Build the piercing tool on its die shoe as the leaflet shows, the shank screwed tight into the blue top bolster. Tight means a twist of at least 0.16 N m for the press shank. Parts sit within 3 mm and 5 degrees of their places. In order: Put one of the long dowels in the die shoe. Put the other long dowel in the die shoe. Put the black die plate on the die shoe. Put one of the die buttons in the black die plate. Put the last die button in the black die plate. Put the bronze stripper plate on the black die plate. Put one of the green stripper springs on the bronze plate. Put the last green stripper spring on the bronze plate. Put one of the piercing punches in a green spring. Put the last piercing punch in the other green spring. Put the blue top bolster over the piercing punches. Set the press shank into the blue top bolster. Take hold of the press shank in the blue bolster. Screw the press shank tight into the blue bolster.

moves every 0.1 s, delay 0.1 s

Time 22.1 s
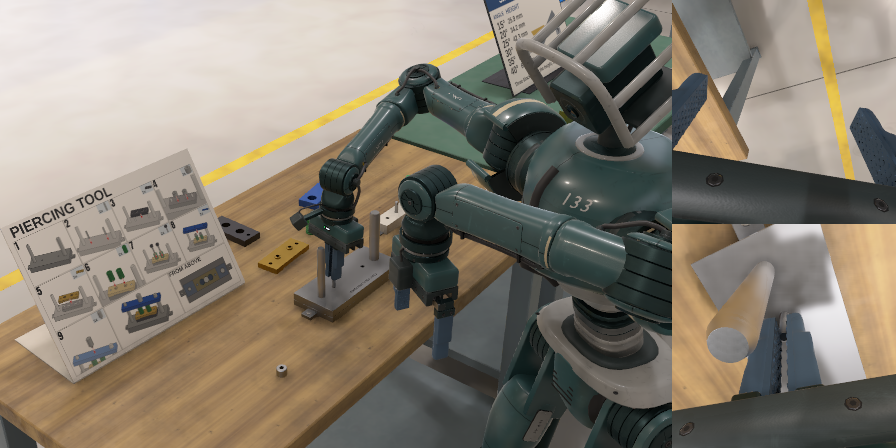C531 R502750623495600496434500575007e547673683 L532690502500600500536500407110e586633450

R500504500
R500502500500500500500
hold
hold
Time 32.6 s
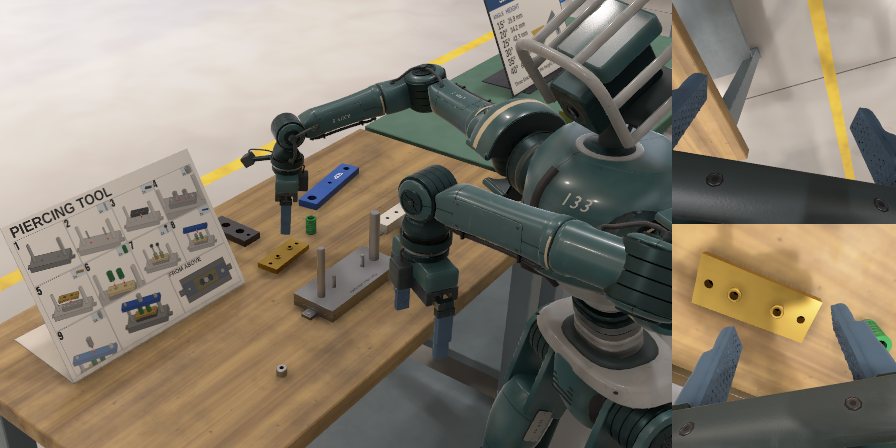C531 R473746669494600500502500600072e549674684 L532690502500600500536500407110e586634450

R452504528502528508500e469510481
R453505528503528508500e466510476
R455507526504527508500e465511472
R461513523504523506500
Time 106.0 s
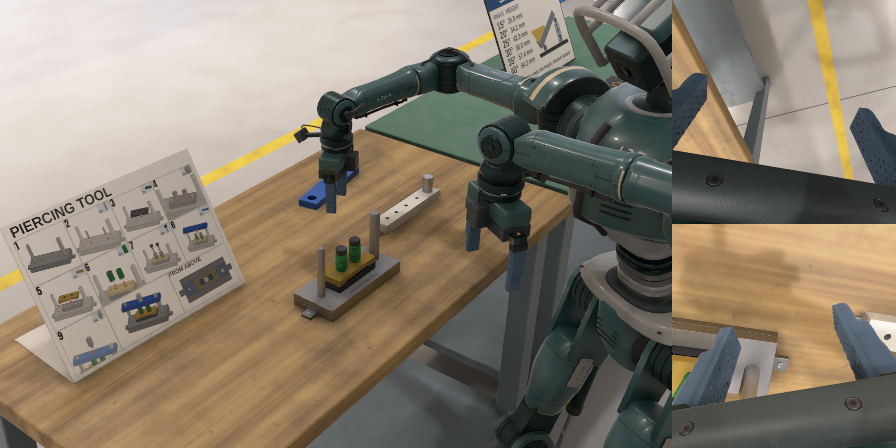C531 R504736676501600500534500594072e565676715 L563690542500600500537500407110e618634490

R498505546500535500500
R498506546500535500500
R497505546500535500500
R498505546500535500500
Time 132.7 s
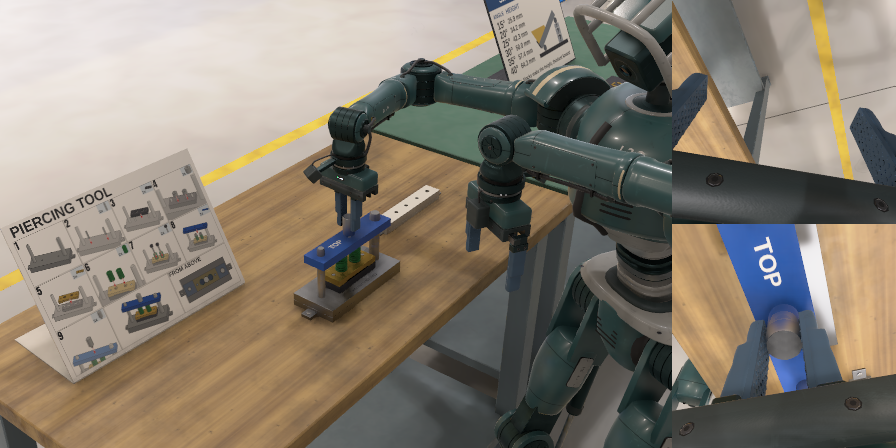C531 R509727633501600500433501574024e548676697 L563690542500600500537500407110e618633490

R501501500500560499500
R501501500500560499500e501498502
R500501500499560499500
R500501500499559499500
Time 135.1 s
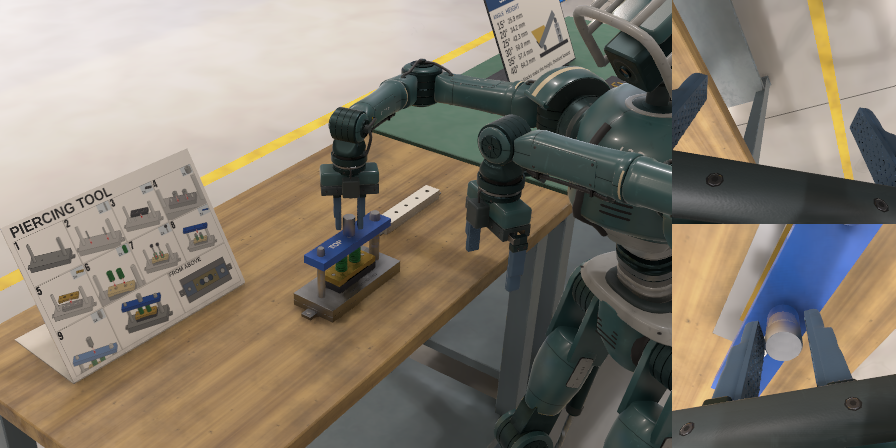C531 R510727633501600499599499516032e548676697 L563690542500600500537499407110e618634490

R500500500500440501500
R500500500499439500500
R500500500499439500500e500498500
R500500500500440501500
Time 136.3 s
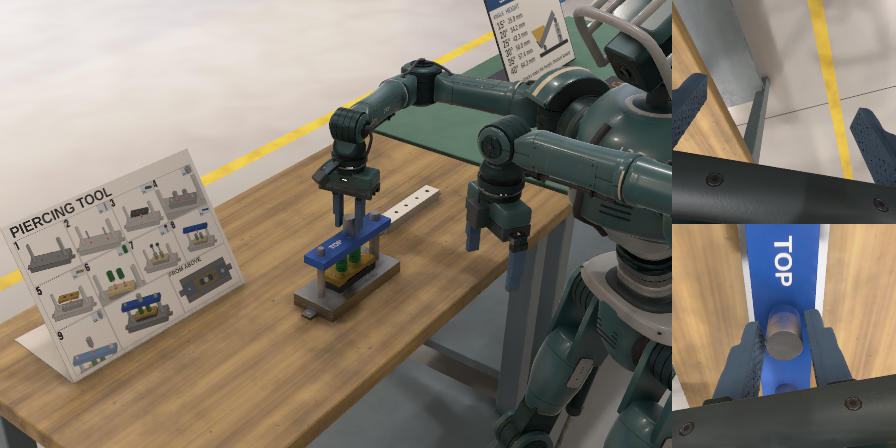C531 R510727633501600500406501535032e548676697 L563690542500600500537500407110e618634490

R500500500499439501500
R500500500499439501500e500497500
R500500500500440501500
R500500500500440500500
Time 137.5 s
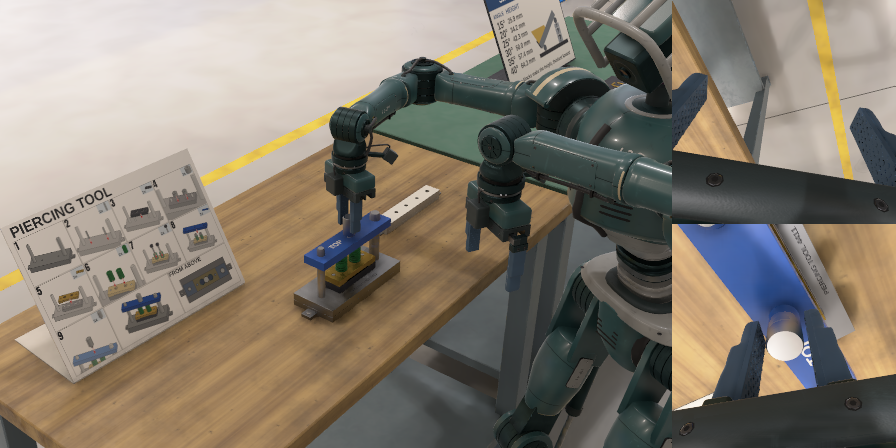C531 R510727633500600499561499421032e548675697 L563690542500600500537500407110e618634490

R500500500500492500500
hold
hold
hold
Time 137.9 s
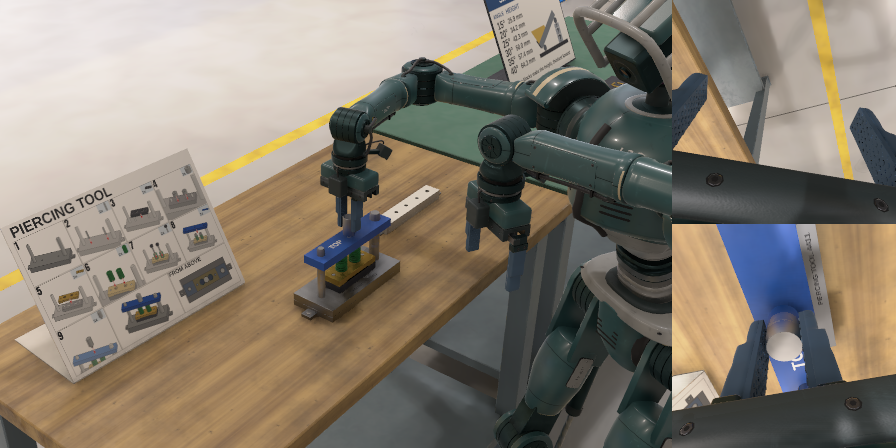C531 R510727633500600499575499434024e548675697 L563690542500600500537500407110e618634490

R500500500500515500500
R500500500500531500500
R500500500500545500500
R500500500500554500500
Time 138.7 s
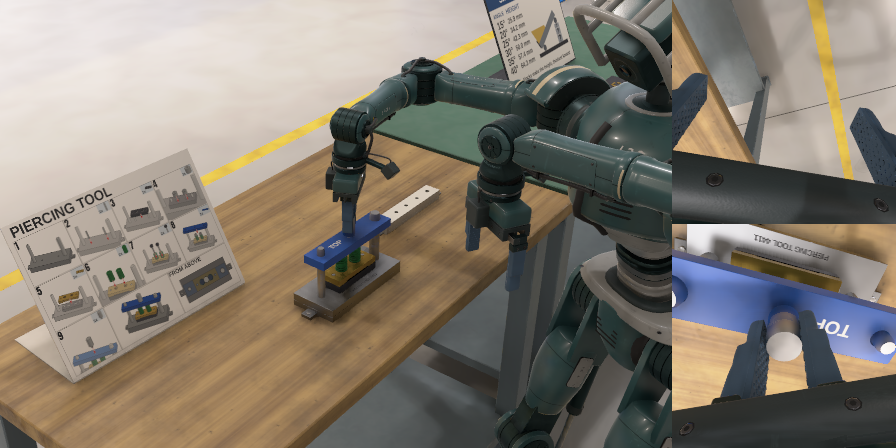C531 R510727633500600499470499405024e548675697 L563690542500600500537500407110e618633490

R500500500500560499500
R500500500500561499500e499498499
R500500500500560500500
R500500500500560500500
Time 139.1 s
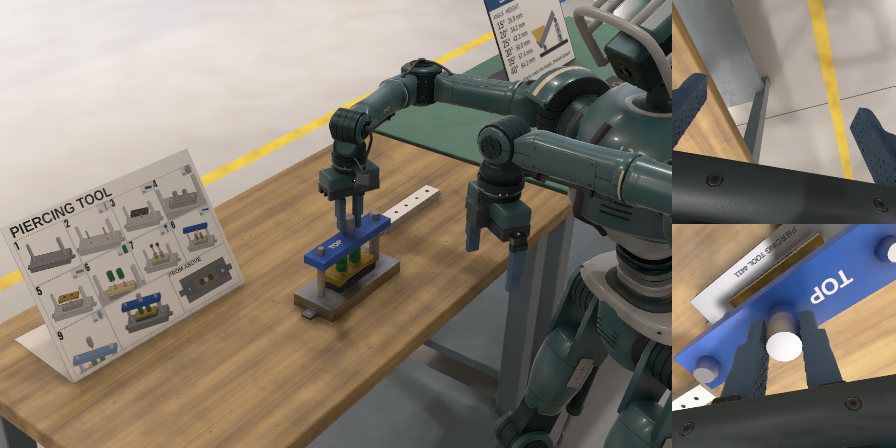C531 R509727633500600500407500462024e548675697 L563690542500600500537500407110e618634490

R500500500500560499500
R500500500499560499500
R501500500500560500500
R501500500500561500500
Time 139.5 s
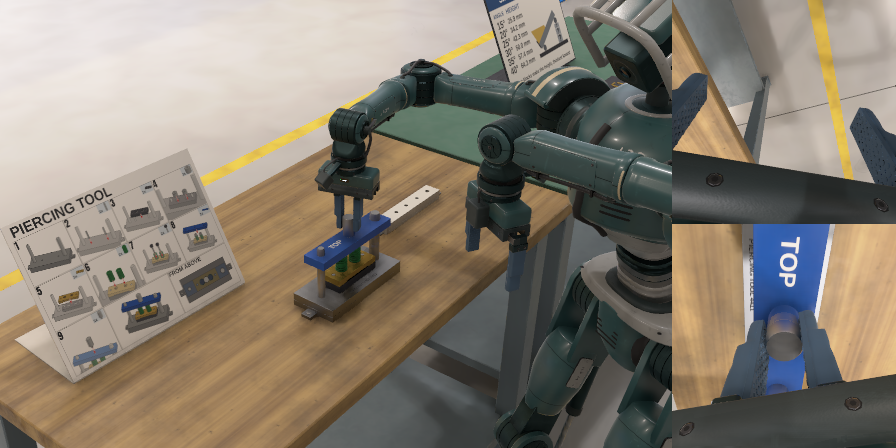C531 R509727633501600500412501547024e548676697 L563690542500600500537500407110e618634490

R501500500499560499500e500498500
R501500500499560499500
R501500500499561499500
R501500500500561499500
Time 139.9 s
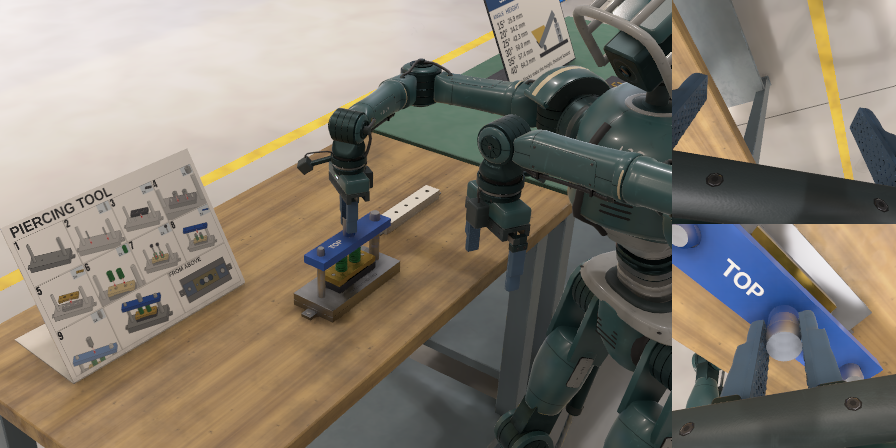C531 R509727633501600500479500598024e548676697 L563690542500600500537499407110e618633490

R501500500500560499500
R501500500500560499500
R501500500499560499500e501497502
R500500500499561499500
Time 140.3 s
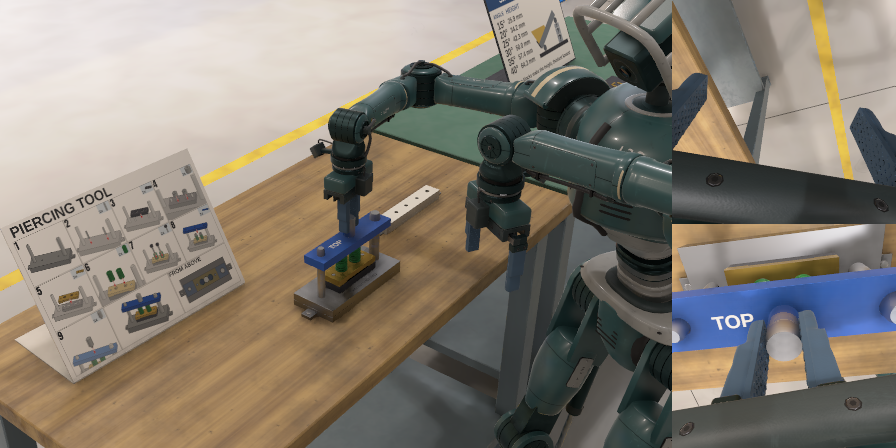C531 R509727633501600499562500578024e548677697 L563690542500600500537499407110e618634490

R500500499500561499500
R500500499500559500500
R500500499500551500500
R500500500499539499500
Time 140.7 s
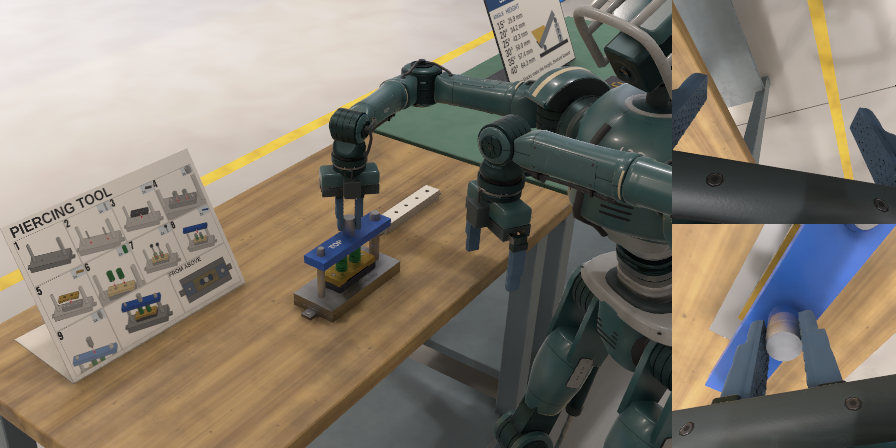C531 R510727633500600499600500504024e548676697 L563690542500600500537499407110e618634490

R500500500499522499500
R500500500499508500500
hold
hold
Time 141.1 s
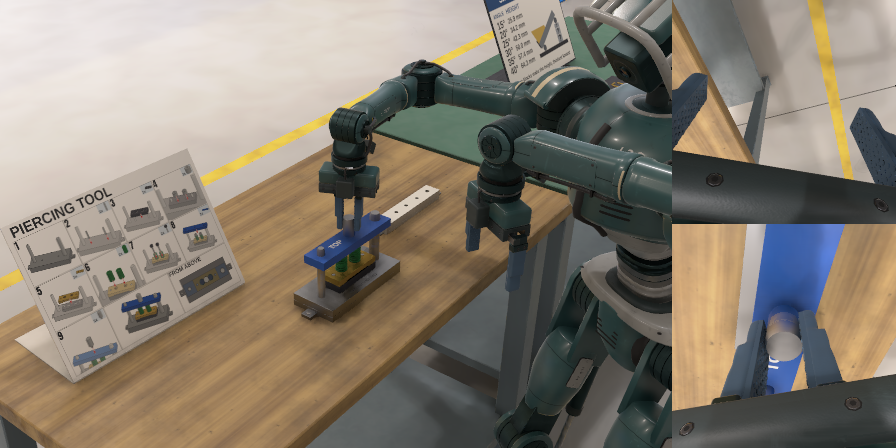C531 R510727633501600499597499476024e548677697 L563690542500600500537500407110e618634490

R500500499500500500510
R500500499500500500508
R500500500
hold
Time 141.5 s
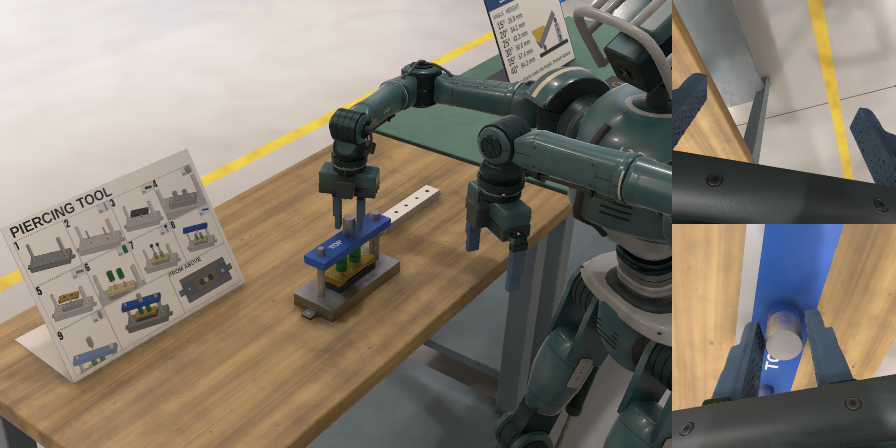C531 R510727633501600499597499476032e548676697 L563690542500600500537500407110e618634490

R500500500499497500500
R500500500499485500500
R500500500500471500500
R500500500500456501500
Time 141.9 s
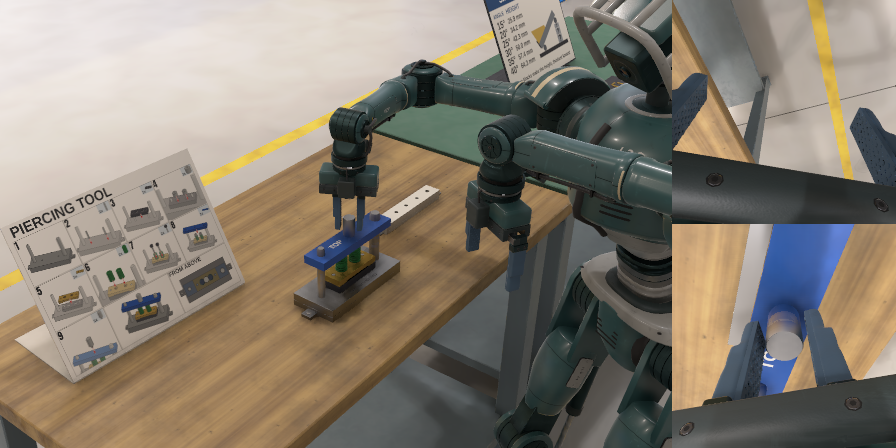C531 R510727633501600498600499490032e548677697 L563690542500600500537499407110e618634490

R500500500500445501500e500498500
R500500500500441501500
R500500500500440500500
R500500500500439500500
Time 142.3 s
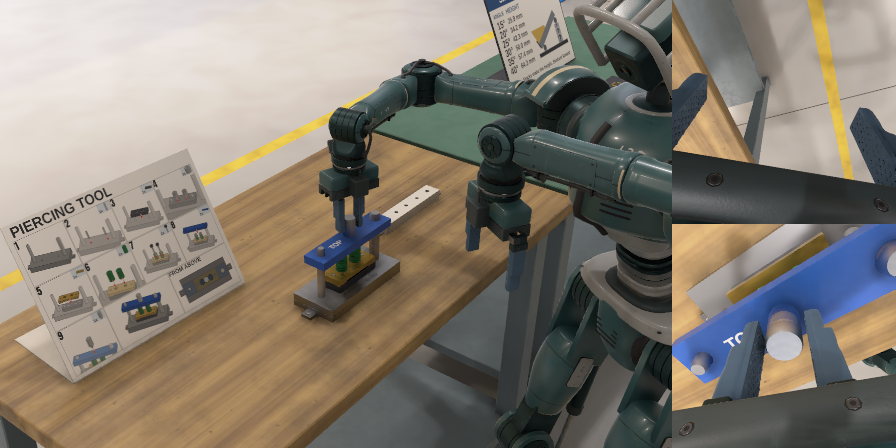C531 R510727633501600499577500564032e548676697 L563690542500600500537500407110e618633490

R500500500500440501500
R500500500500440501500e499497499
R500500500500439501500
R500500500499439500500
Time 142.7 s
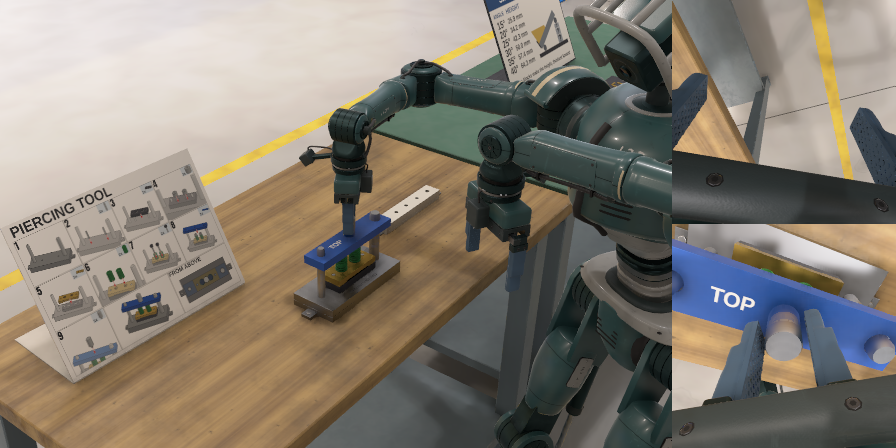C531 R510728633501600500500500600032e548676697 L563690542500600500537499407110e618634490

R500500501499440500500
R500500501500441501500
R500500500500440501500
R500500499500439501500e500498500
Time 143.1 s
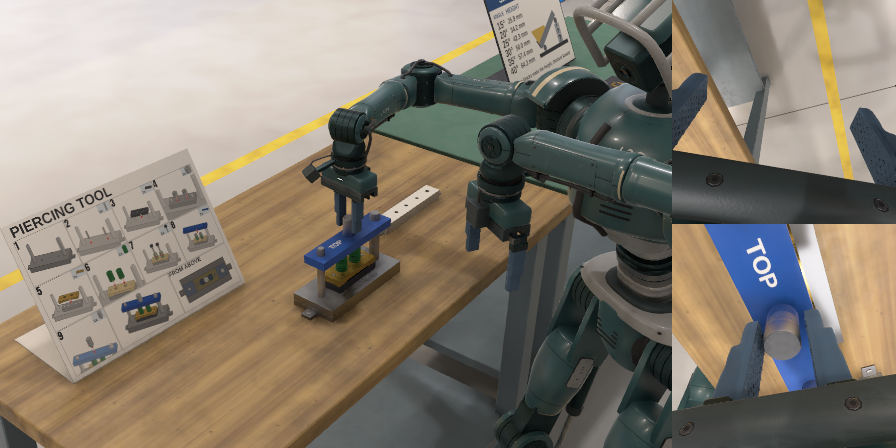C531 R510727633501600500423501564032e548676697 L563690542500600500537500407110e618634490

R500500500500440500500
R500500500500440500500
R500500500499440500500
R499500500499440501500
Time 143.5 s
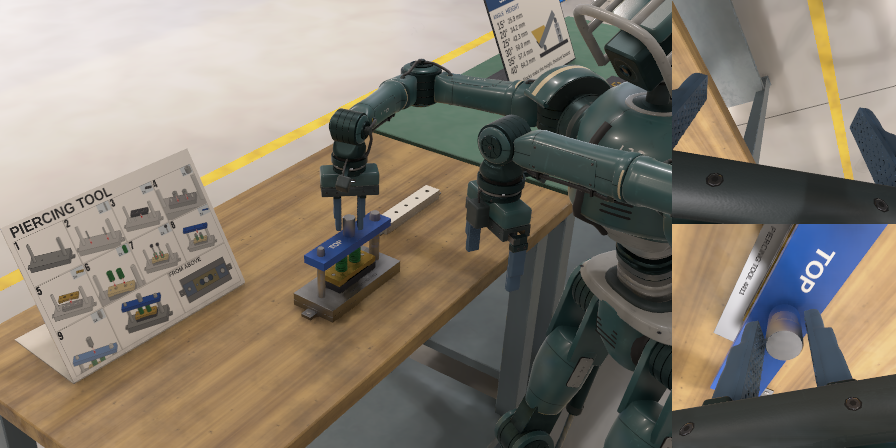C531 R510728633501600500402501481032e548676697 L563690542500600500537499407110e618633490

R500500500500440501500e501498502
R500500500500439501500
R500499500500439500500
R500500500500440500500
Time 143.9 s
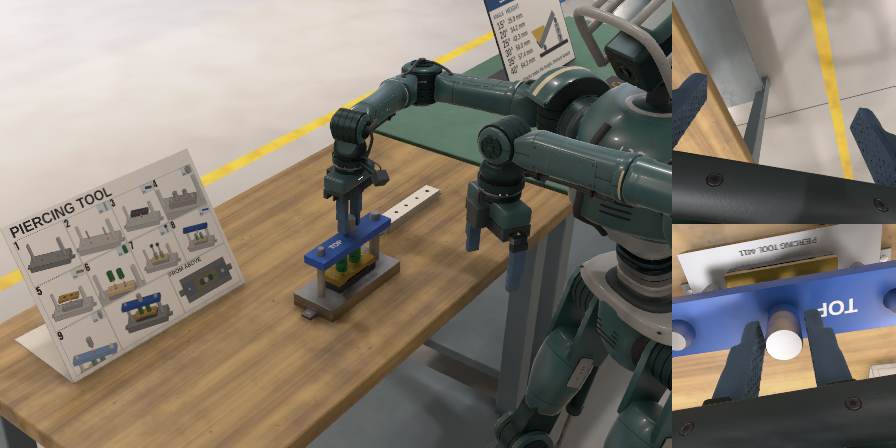C531 R509727633500600499452499412032e548676697 L563690542500600500537500407110e618634490

R500501500500440500500
R500500500500440501500e501497502
R500500500499442501500
R500500500500449500500
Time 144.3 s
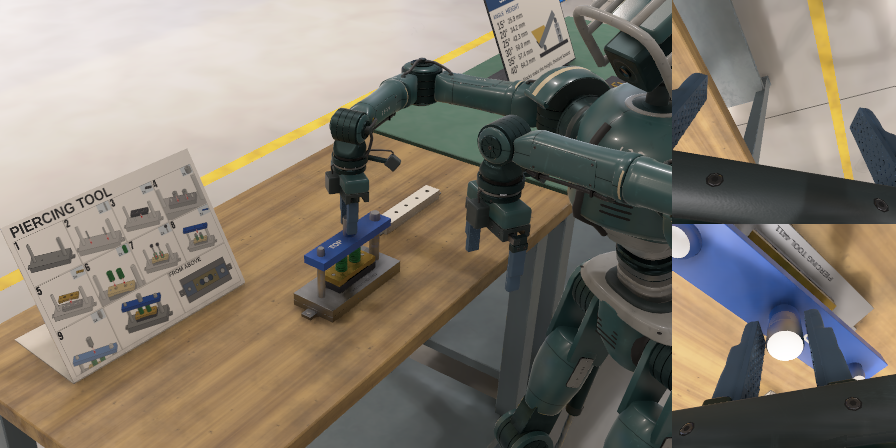C531 R509727633500600499536499407032e548675697 L563690542500600500537500407110e618634490

R500500500500461500468
R500500499500478500500
R500500500500492500500
R500500500
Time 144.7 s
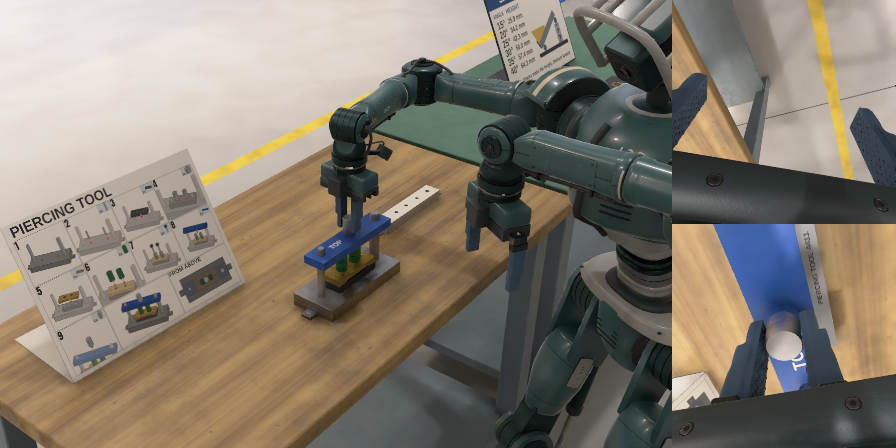C531 R510727633500600499575499434024e548675697 L563690542500600500537500407110e618634490

hold
hold
R500500500500515500500
R500500500500531500500
R500500500500545500500
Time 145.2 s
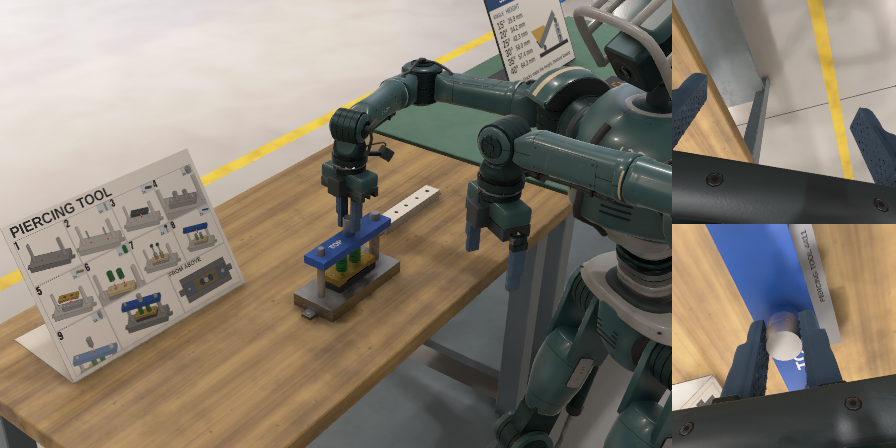C531 R510727633500600499565499424024e548675697 L563690542500600500537499407110e618634490

R500500500500555499500e500499500
R500500500500559499500
R500500500500560499500
R500500500500560499500
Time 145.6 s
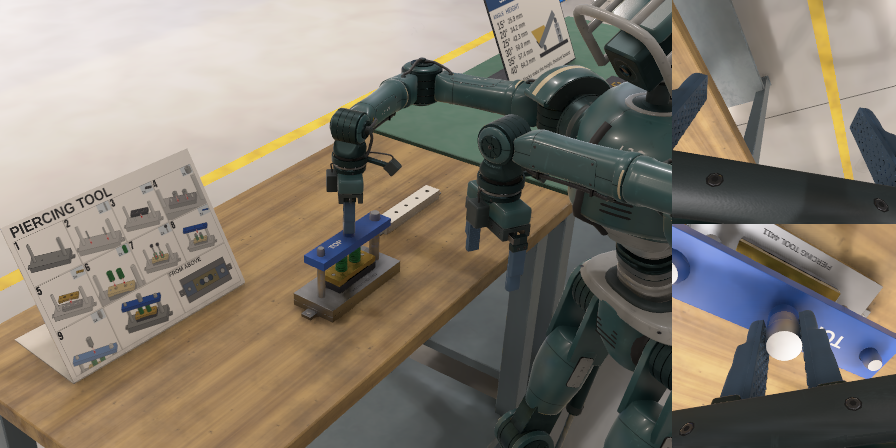C531 R509728633500600499492499400024e548675697 L563690542500600500537499407110e618633490

R500500500500561499500
R500500500500561499500e499498499
R500500500500560499500
R500500500500560499500
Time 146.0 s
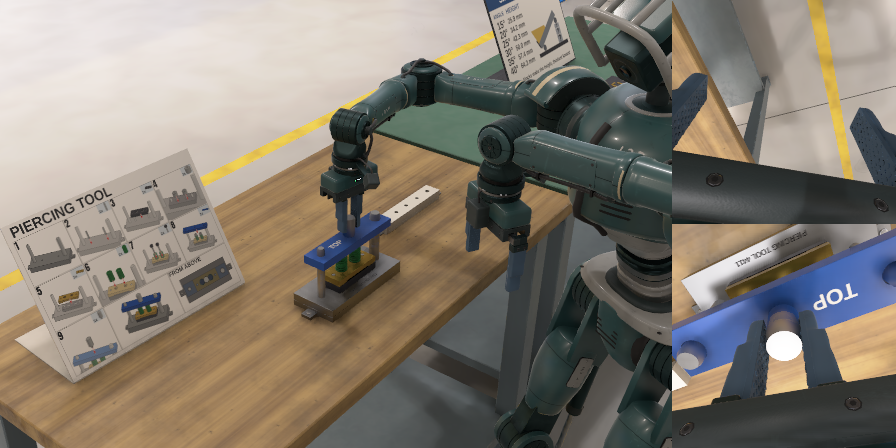C531 R509728633500600500418500443024e548676697 L563690542500600500537499407110e618634490

R501500500500560499500
R501500500500561500500
R501500500500560500500
R500500500499560499500e500499500
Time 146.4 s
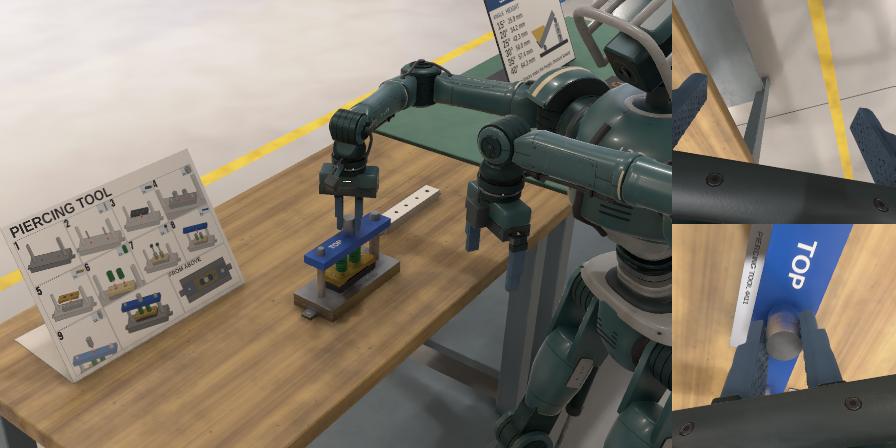C531 R510728633500600501404500527024e548676697 L563690542500600500537500407110e618634490

R500500500499560499500
R500500500499561500500
R500500500500560500500
R500500500500561500500e501497502
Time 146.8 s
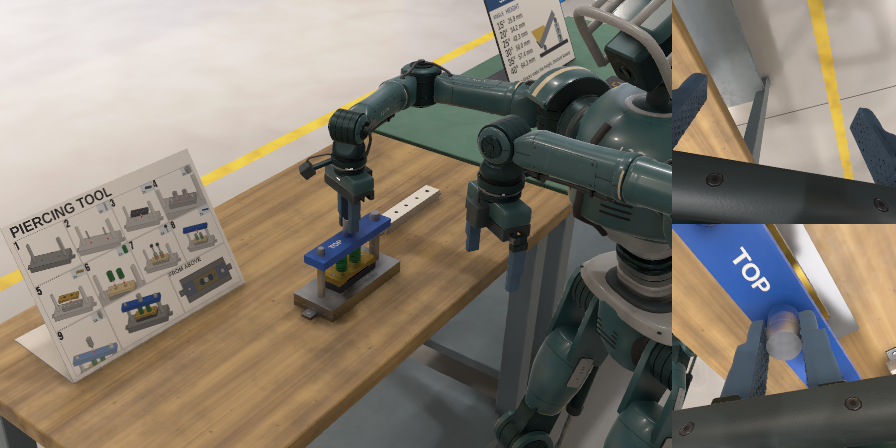C531 R510728633501600500459500591024e548676697 L563690542500600500537500407110e618634490

R500500500500561500500
R500500500499560500500
R500500500499560500500
R500500500500560499500
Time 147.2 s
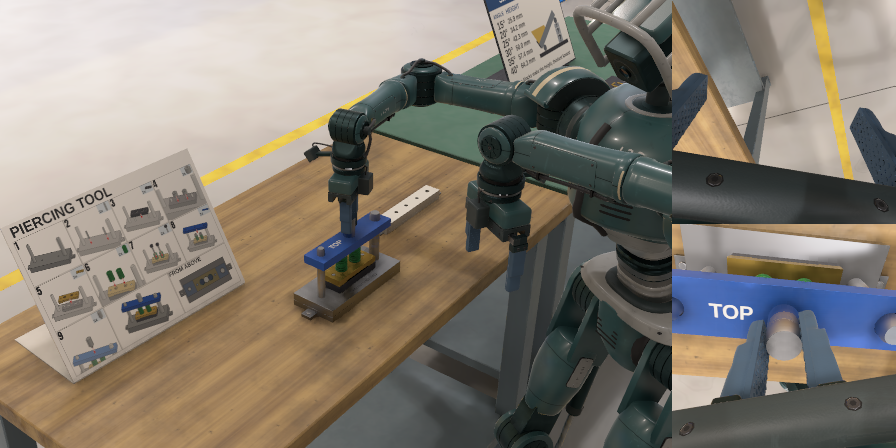C531 R510728633501600499544500590024e548676697 L563690542500600500537500407110e618634490

R500500500500561499500
R500500500500560500500
R500500500500558500500
R500500500500551500500e501497502
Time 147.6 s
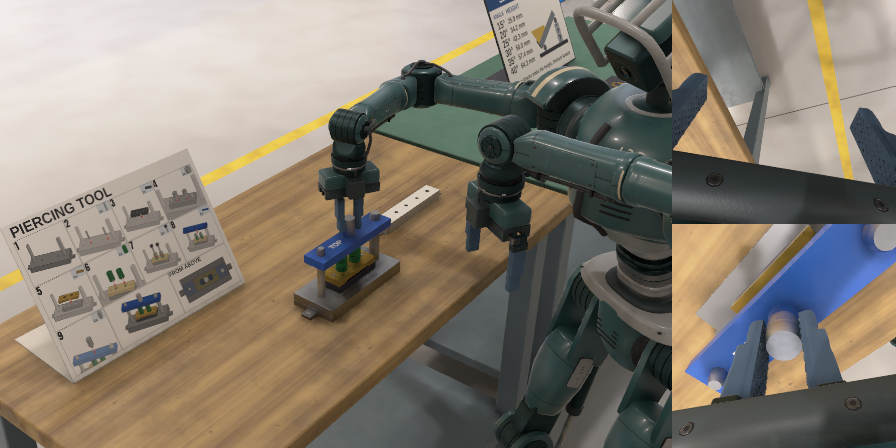C531 R510728633501600499597499524024e548677697 L563690542500600500537500407110e618634490

R500500500499540500500
R500500500499523500500
hold
hold
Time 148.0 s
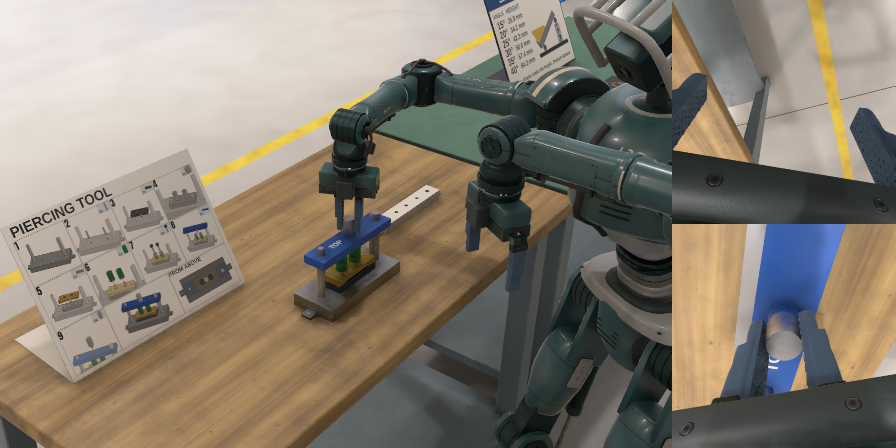C531 R510728633500600499597499476024e548676697 L563690542500600500537500407110e618634490

hold
R500500500500500500510
R500500500500500500508
hold
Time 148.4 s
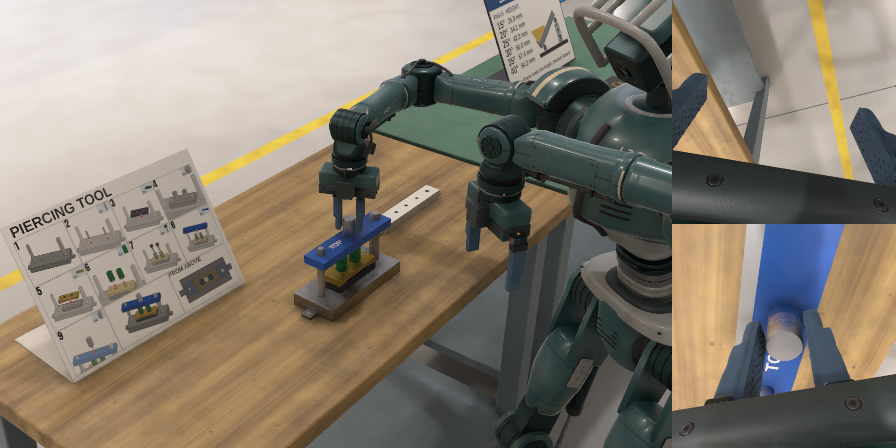C531 R510728633501600499597499476034e548676697 L563690542500600500537500407110e618634490

hold
R500500500499492500500
R500500500499478500500
R500500500500462500500
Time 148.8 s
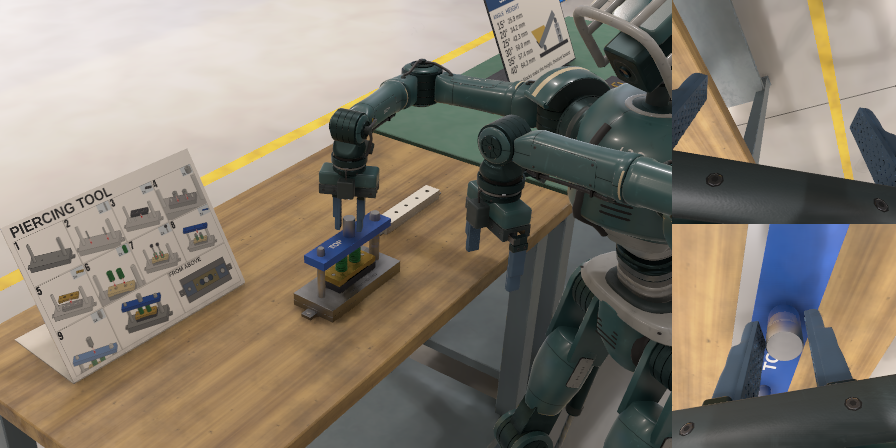C531 R510728633501600498599499484032e548676697 L563690542500600500537500407110e618634490

R500500500500450501500
R500500500500443501500
R500500500500440501500
R500500500500439500500
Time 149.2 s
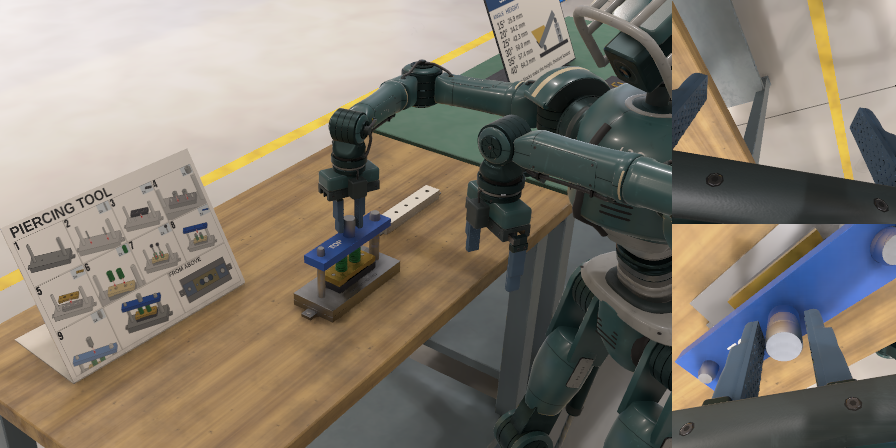C531 R510728633501600499584500555032e548677697 L563690542500600500537499407110e618634490

R500500500500439500500e499496499
R500500500500440501500
R500500500499440501500
R500500500500440501500
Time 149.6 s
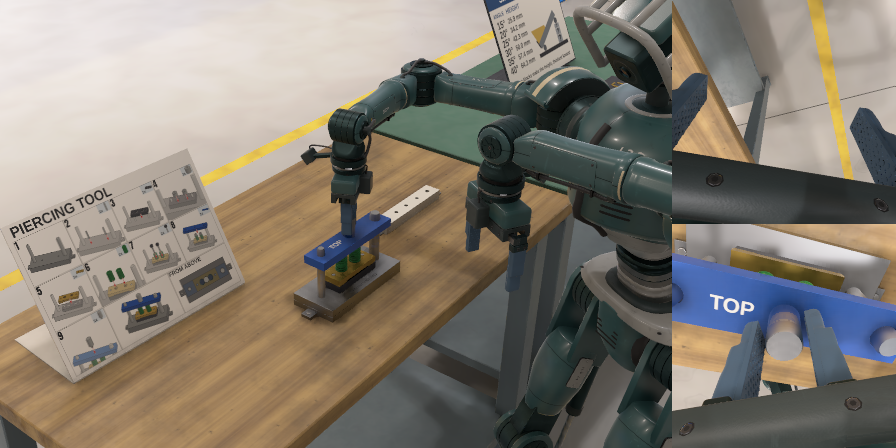C531 R510728633501600499511501599032e548676697 L563690542500600500537500407110e618634490

R500500500500440501500
R500500500500440500500
R500500501500440500500
R500500500499439501500e500498500
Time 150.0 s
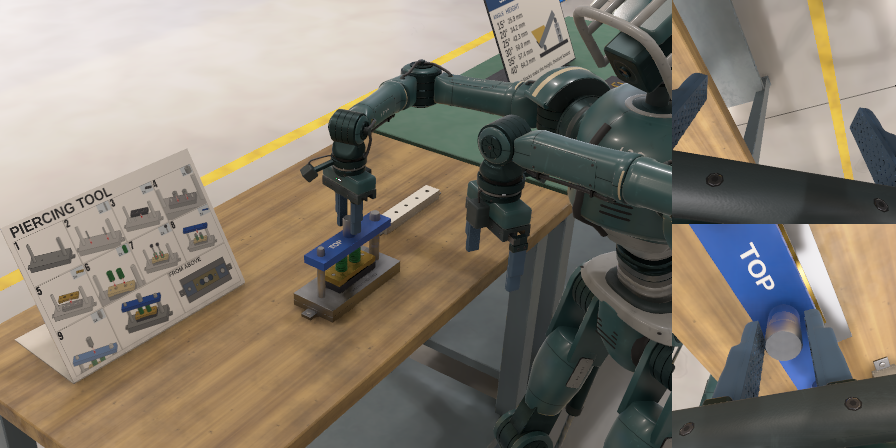C531 R510728633501600500431501572032e548676697 L563690542500600500537500407110e618634490

R500500500499439501500
R500500500500440501500
R500500500500440500500
R500500500500440500500
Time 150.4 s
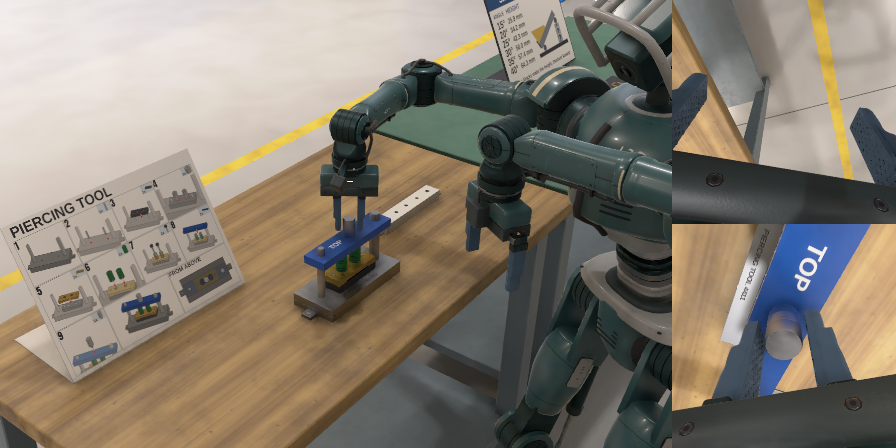C531 R510728633500600500400500492032e548676697 L563690542500600500537500407110e618634490

R500500500500440501500e501497502
R500500500500440501500
R500500500500440500500
R500500499500439500500
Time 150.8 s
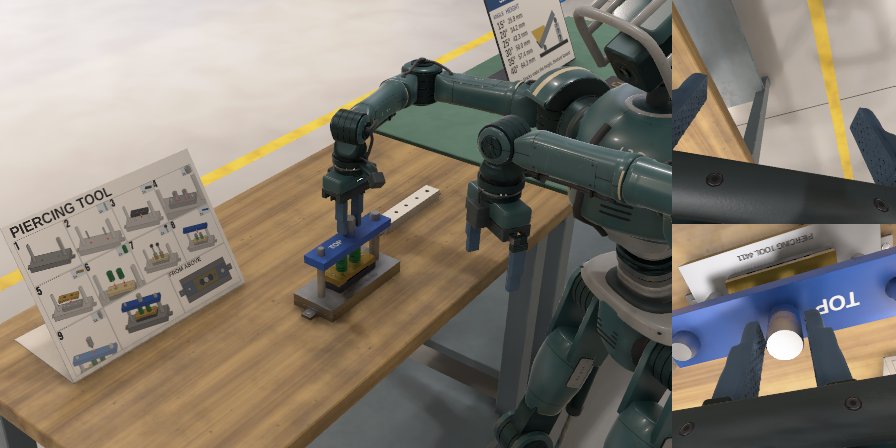C531 R510728633500600500442500418032e548675697 L563690542500600500537499407110e618634490

R500500499499440501500
R500500500499440501500
R500500501500440500500e500498500
R500500500500445500500
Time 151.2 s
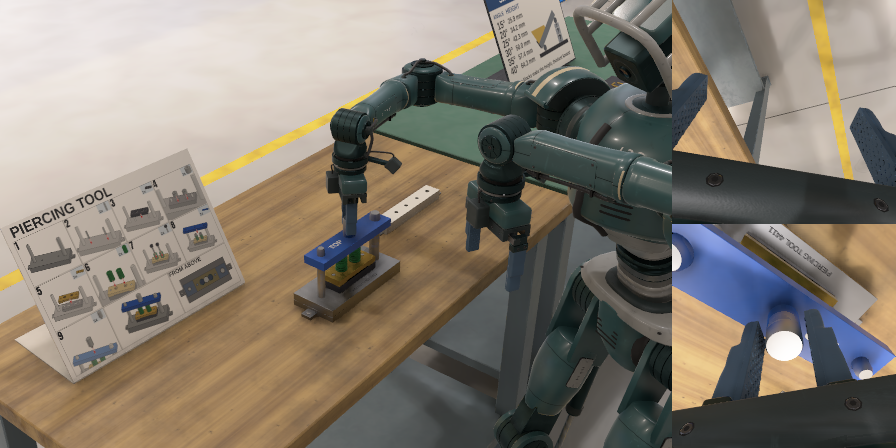C531 R510728633500600498526499404032e548676698 L563690542500600500537500407110e618634490

R500500499500454501500
R500501500500469501468
R500500501500486500500
hold
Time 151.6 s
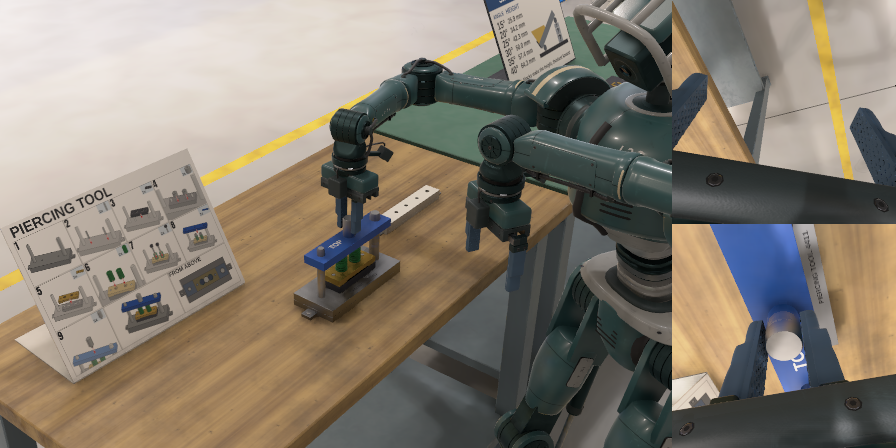C531 R509728633500600498575499433025e548676698 L563690542500600500537499407110e618633490

hold
R500500500500500500500
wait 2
R500500500500515500500
R500500500500531499500
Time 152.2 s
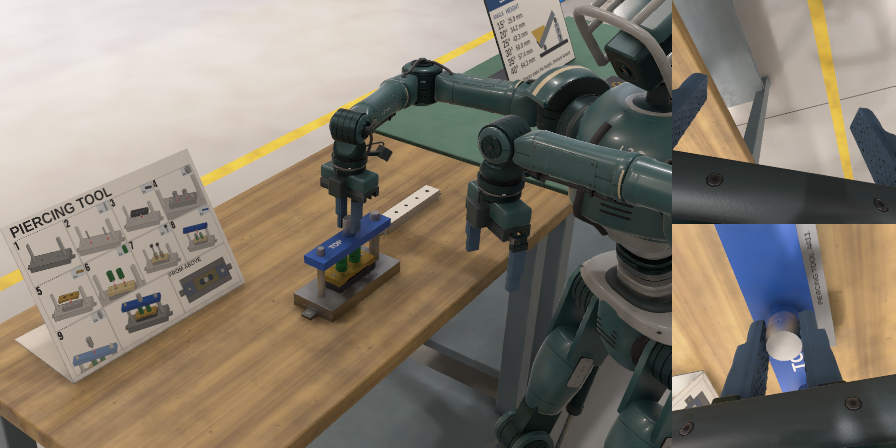C531 R509728633500600498574499433024e548676698 L563690542500600500537500407110e618633490

R500500500500545499500
R500500500500554499500e499497499
R500500500500559499500
R500500500500560499500
